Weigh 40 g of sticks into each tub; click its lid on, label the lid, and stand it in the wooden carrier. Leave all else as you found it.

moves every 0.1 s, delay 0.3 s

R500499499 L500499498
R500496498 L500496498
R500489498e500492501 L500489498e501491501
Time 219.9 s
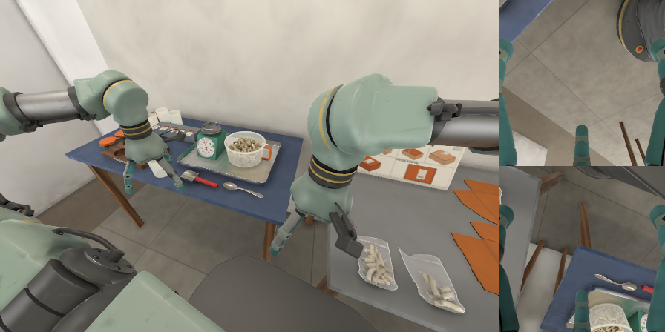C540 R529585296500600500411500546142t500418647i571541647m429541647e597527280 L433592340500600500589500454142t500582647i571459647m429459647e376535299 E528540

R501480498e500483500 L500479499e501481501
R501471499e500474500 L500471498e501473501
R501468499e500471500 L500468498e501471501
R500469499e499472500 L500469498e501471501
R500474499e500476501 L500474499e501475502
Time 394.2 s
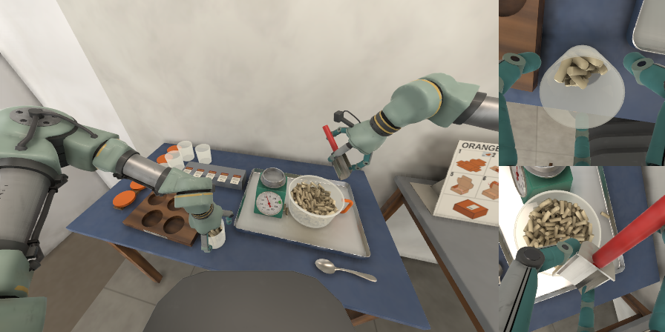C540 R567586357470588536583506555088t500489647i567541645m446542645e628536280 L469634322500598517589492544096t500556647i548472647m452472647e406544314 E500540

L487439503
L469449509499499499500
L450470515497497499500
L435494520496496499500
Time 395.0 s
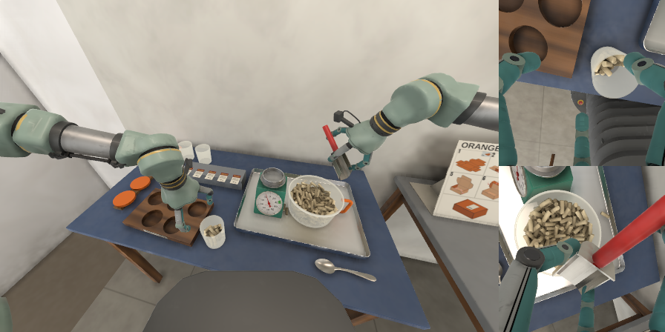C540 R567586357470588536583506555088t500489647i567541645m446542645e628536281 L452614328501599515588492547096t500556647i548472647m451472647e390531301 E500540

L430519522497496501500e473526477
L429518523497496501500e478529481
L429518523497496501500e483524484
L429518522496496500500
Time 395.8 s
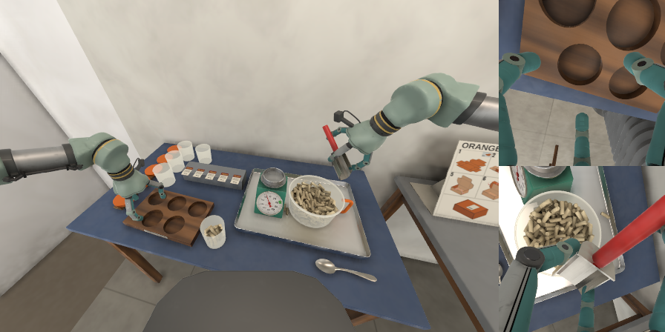C540 R567586357470588536583506555088t500489647i567541645m446542645e629536281 L404627343501600505583497556096t500556647i548472647m451472647e370546282 E500540

L445513517498497501500
L464508511499498501500
L482503506
hold
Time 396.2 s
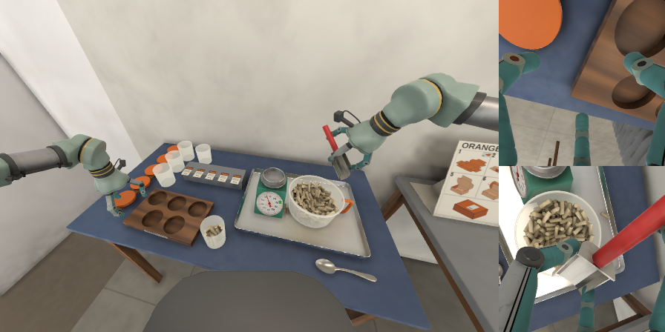C540 R567586357470588536583506555088t500489647i567541645m446542645e629536280 L381634351501600501580499561096t500556647i548472647m451472647e370551283 E500540

hold
hold
hold
hold
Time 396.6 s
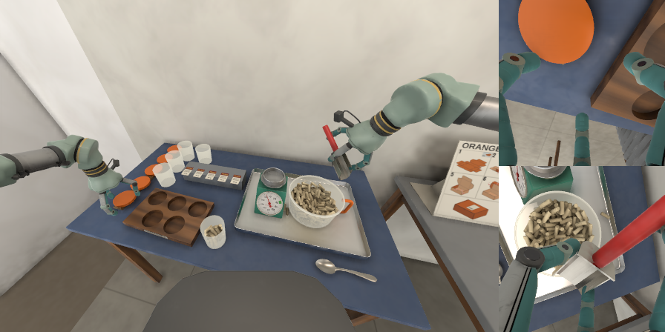C540 R567586357470589536583506555088t500489647i567541645m446542645e629536280 L374636353501600500579500561096t500556647i548472647m451472647e371554286 E500540

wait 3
L501498498 B501503499
B503514494
L500499499 B506529487
B509542481
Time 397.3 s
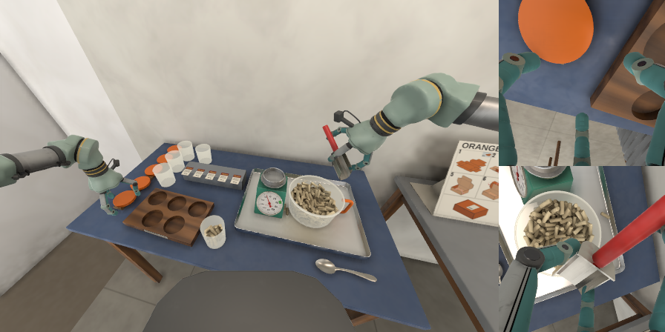C540 R567586357470588536583506555088t500489647i567541645m446542645e629536280 L374636353500600500579500561096t500556647i548472647m451472647e371553286 E500540

B510545480
B509539484
B505523490
R509500497
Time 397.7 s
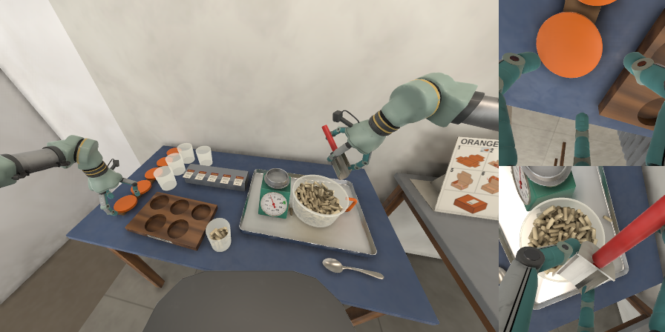C540 R566586358470588536583506555088t500489647i567541645m446542645e629536282 L373635353500600500579500561096t500556647i548472647m451472647e371554285 E500540

hold
hold
hold
hold
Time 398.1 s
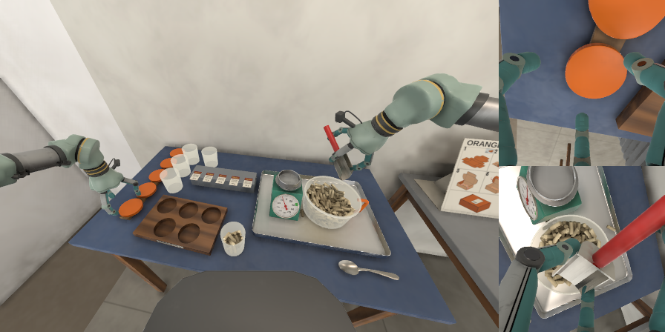C540 R569586357471589536583505555088t500489647i567541645m446542645e632536279 L376637353501600500579499561096t500556647i548472647m451472647e374553285 E500540

hold
hold
hold
hold
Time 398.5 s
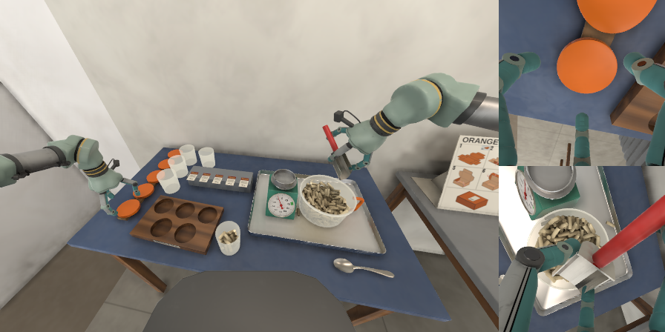C540 R567586357470588536583506555088t500489647i567541645m446542645e628536280 L374636353500600500579500561096t500556647i548472647m451472647e371554286 E500540

hold
hold
hold
L505498497
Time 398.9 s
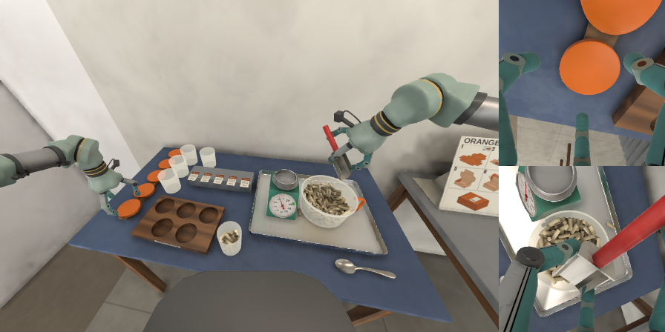C540 R567586357470588536583506555088t500489647i567541645m446542645e629536280 L374636353500600500579500561096t500556647i548472647m451472647e371553286 E500540

L509497496500499500500
L510497495
hold
hold
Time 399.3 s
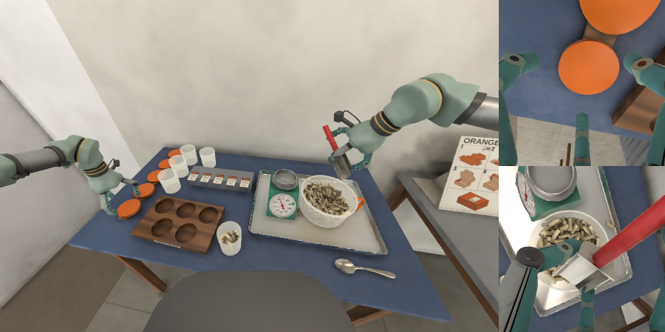C540 R567586357470589536583506555088t500489647i567541645m446542645e629536280 L375636353500600500579500561096t500556647i548472647m451472647e371553286 E500540

hold
hold
L500510499
L500521500
L500528499
